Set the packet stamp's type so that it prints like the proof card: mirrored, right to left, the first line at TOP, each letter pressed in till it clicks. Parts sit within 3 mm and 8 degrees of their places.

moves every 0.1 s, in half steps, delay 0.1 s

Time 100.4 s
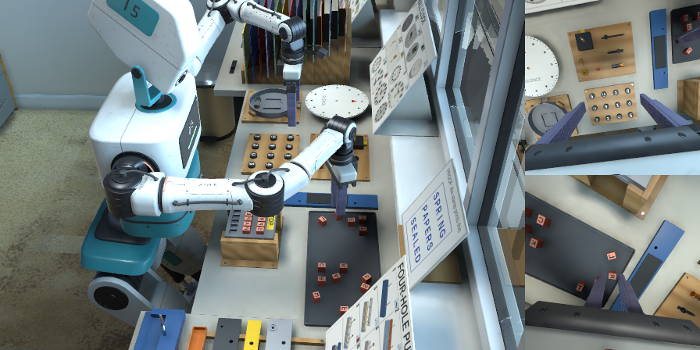C538 R539790572500600500476500597028e492723514 L512755645500600500488500401128e461693700

R500522500
R500516500
R500510500
R500506500
hold
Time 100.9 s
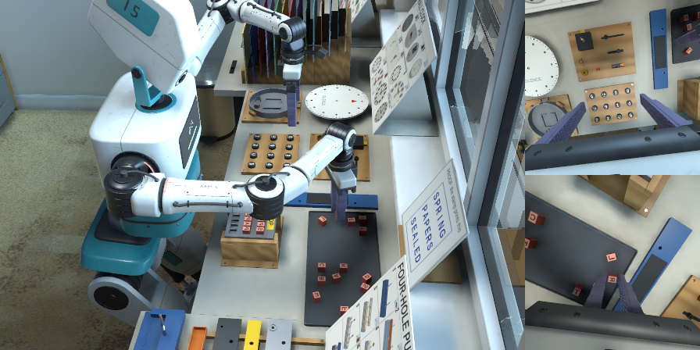C538 R540795572500600500476500597028e492726514 L512755645500600500488500401128e461693700

hold
R500500500500500500472
hold
hold
hold
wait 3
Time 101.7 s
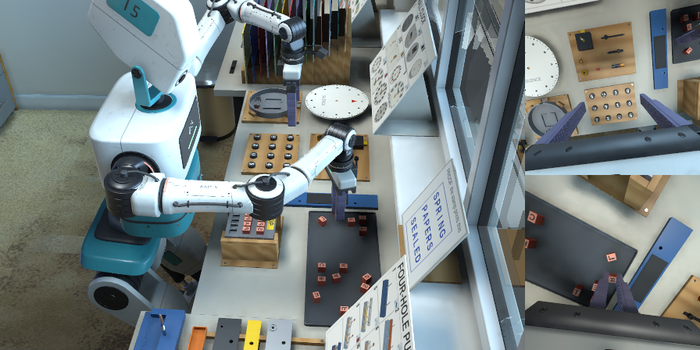C538 R540795572500600500476500597017e492726514 L512755645500600500488500401128e461693700

hold
R500488500
R500474500
R500462500
R496454499500502500500
R484456497500516500500
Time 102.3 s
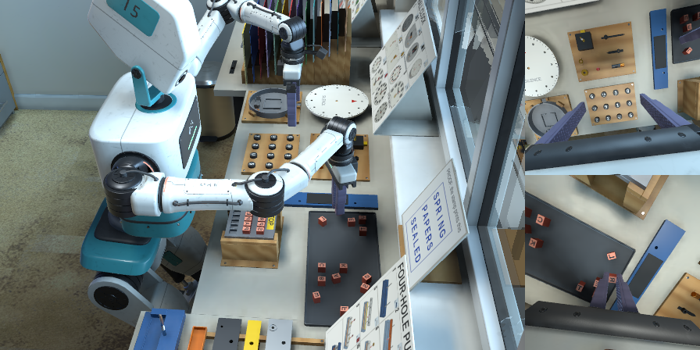C538 R539789572500600500476500597017e492724514 L512755645500600500488500401128e461693700

R471458494500534500500
R441452489500558500500
R414442484502578502500
R400444481502588502500
R394454480500590502500
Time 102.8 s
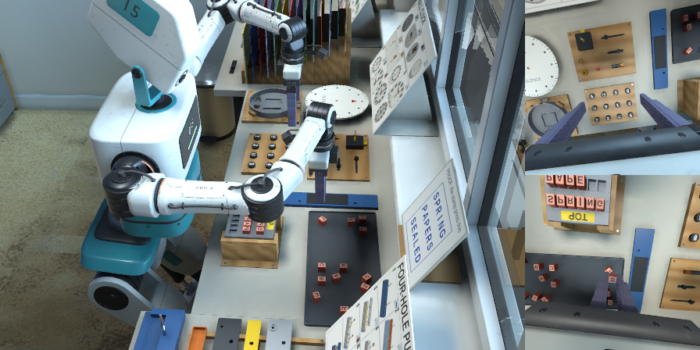C538 R524775569501600501525499597017e491718504 L512755645500600500488500401128e461693700

R394470480499590504500
R394484480501590504500e487472459
R394494480501590504500e485466459
R396498480500588502500
R405500484500588502500
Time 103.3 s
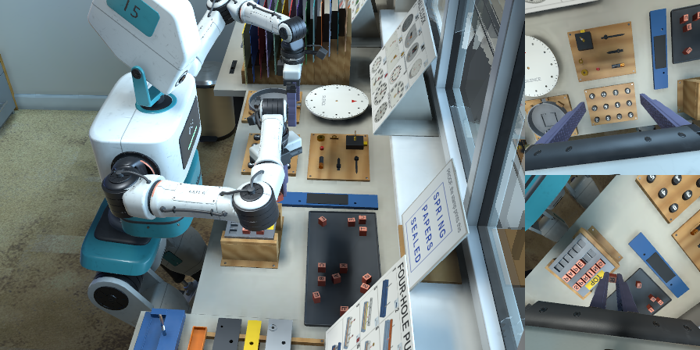C538 R496769564501600500589499545017e488711491 L512755645500600500488500401128e461693700

R419502487502582502500
R441510491501560504500
R465518493501538504500
R484522497500518502500
R494524499500506500500
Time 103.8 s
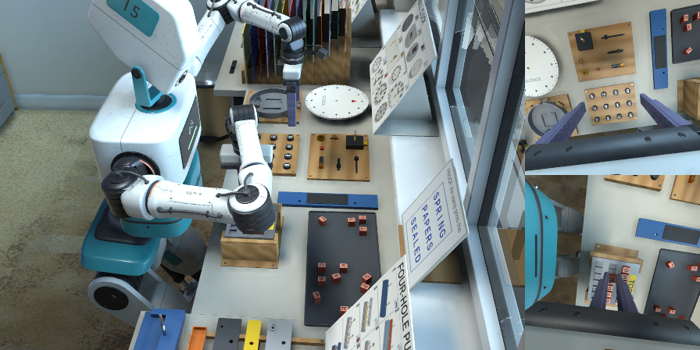C538 R479771561500600500600500490017e486709487 L512755645500600500488500401128e461693700

R500520502
R502514500
R500508500
hold
hold
